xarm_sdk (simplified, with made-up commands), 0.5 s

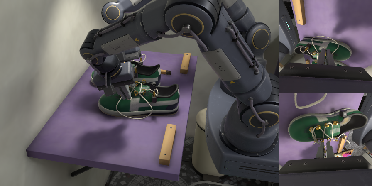R 436 50 116, -29 29 -91, -96 -11 28, 7. L 433 107 110, -21 -43 -88, 95 11 -28, 5. Base. Camera 210 913 645, 18 -82 -54, -98 -22 0
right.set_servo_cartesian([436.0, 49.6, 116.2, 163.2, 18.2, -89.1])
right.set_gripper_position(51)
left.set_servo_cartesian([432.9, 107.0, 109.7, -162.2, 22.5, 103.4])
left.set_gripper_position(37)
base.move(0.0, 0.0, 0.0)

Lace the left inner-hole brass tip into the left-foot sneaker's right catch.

right.set_servo_cartesian([411.2, 34.7, 100.8, 163.6, 10.5, -86.5])
right.set_gripper_position(64)
left.set_servo_cartesian([432.3, 106.9, 109.2, -162.2, 22.5, 103.4])
left.set_gripper_position(0)
